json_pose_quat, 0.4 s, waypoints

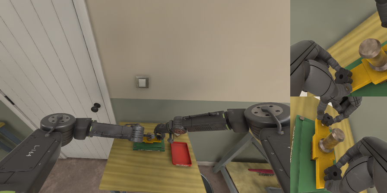R 519 -70 80, -1 0 -100, 57 82 0, 14, tips 14 21 105, 12 57 106, 5 37 54, -8 34 49, -18 34 44. L 518 54 79, 0 0 -100, -99 -13 0, 14, tips 14 -21 104, 12 -58 106, 6 -38 52, -8 -34 48, -18 -33 44. Base. Camera 143 3 672, 81 3 -59, 4 -100 0
{"right": {"position": [0.519, -0.070, 0.080], "rotation": [0.002, -0.297, -0.955, 0.002], "gripper": 0.014, "thumb": [0.014, 0.021, 0.105], "index": [0.012, 0.057, 0.106], "middle": [0.005, 0.037, 0.054], "ring": [-0.008, 0.034, 0.049], "little": [-0.018, 0.034, 0.044]}, "left": {"position": [0.518, 0.054, 0.079], "rotation": [0.001, -0.751, 0.660, 0.000], "gripper": 0.014, "thumb": [0.014, -0.021, 0.104], "index": [0.012, -0.058, 0.106], "middle": [0.006, -0.038, 0.052], "ring": [-0.008, -0.034, 0.048], "little": [-0.018, -0.033, 0.044]}, "base": [0.000, 0.000, 0.000]}

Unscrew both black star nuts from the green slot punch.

{"right": {"position": [0.517, -0.070, 0.076], "rotation": [0.005, -0.453, -0.892, 0.002], "gripper": 0.023, "thumb": [0.014, 0.013, 0.105], "index": [0.013, 0.066, 0.106], "middle": [0.005, 0.036, 0.058], "ring": [-0.008, 0.033, 0.052], "little": [-0.018, 0.034, 0.045]}, "left": {"position": [0.518, 0.054, 0.077], "rotation": [0.001, -0.632, 0.775, 0.001], "gripper": 0.024, "thumb": [0.014, -0.013, 0.104], "index": [0.013, -0.067, 0.105], "middle": [0.006, -0.037, 0.057], "ring": [-0.008, -0.034, 0.052]}}
